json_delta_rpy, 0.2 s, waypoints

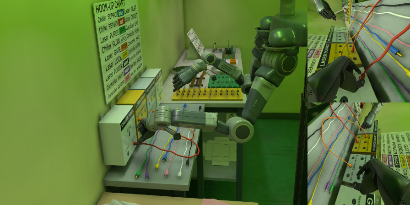R 548 -175 182, 66 -26 -71, 38 92 1, 9, tips 15 30 124, 15 64 125, 7 43 74, -10 40 66, -22 39 60. L 647 271 94, 68 2 -73, -3 100 0, 8, tips 17 -31 124, 16 -63 126, 7 -45 63, -10 -43 56, -22 -42 51. Base. Camera 265 1499 730, 23 -91 -34, -97 -21 -8

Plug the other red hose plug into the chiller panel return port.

{"right": {"position": {"x": -8.3, "y": -9.5, "z": -12.8}, "rotation": {"roll": -0.1, "pitch": -0.5, "yaw": -8.5}, "thumb": {"thumb_x": -0.1, "thumb_y": 0.1, "thumb_z": 0.0}, "index": {"index_x": 0.4, "index_y": 0.5, "index_z": 0.4}, "ring": {"ring_x": 0.1, "ring_y": 0.3, "ring_z": -0.4}, "little": {"little_x": 0.4, "little_y": 0.0, "little_z": -0.4}}, "left": {"position": {"x": -28.7, "y": 3.1, "z": 14.3}, "rotation": {"roll": -0.4, "pitch": -0.4, "yaw": 5.1}, "grip": 0.10, "thumb": {"thumb_x": -0.9, "thumb_y": 1.7, "thumb_z": 0.4}, "index": {"index_x": -0.5, "index_y": -1.5, "index_z": -0.4}, "middle": {"middle_x": 0.0, "middle_y": 2.1, "middle_z": 5.2}, "ring": {"ring_x": 0.5, "ring_y": 2.2, "ring_z": 4.7}, "little": {"little_x": 0.5, "little_y": 1.6, "little_z": 4.6}}, "base": {"forward": -0.3, "left": 0.0, "turn_left": 0.0}}
